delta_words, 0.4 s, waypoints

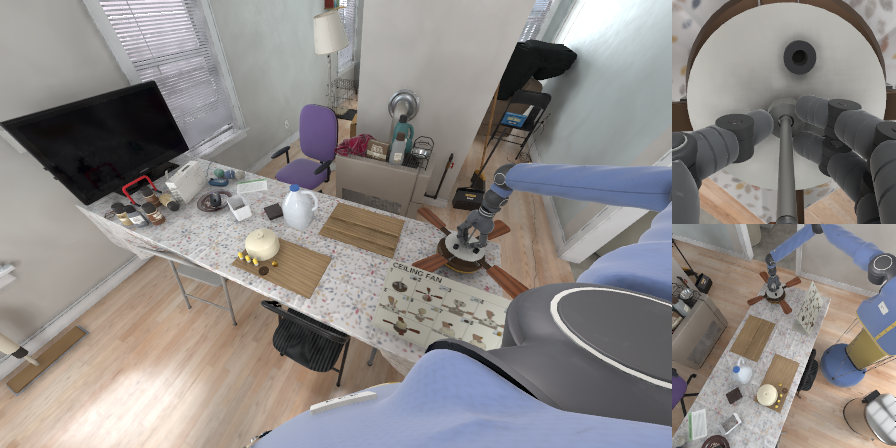R 606 819 674, 0 100 -1, -36 1 93, 15, tips 0 -20 176, 15 18 177, -15 18 177. Base. Head -23 46. Camera 1699, 0 72 70, 100 0 0

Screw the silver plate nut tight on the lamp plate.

R left 2 down 6 near 1 cw 26 close 14t500503500i500498501m500499499 B500500500 E501500
